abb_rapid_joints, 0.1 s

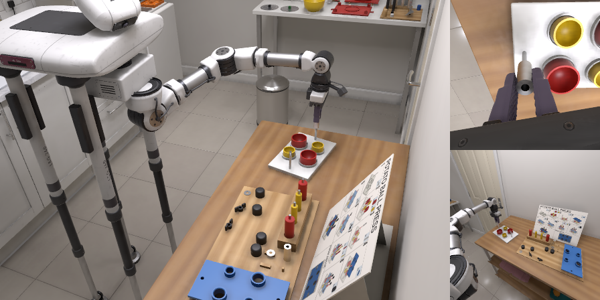R joints -68 102 90 70 78 95 -3, 762 329 119, -2 0 -100, 0 -100 0, 19. Torso joints 606. Base. Camera 1005 -1051 967, -34 74 -58, 92 38 -6
MoveAbsJ [-67.7,102.1,90.4,70.2,78.4,94.7,-2.8], vmax, fine, tool0;
g_MoveTo 18.7;
Set_torso [606.5];
Set_base [0.0,0.0,0.0];

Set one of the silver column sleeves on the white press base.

MoveAbsJ [-67.6,101.8,90.5,70.0,78.4,94.6,-2.8], vmax, fine, tool0;
g_MoveTo 9.1;
Set_base [-0.1,-0.1,0.0];
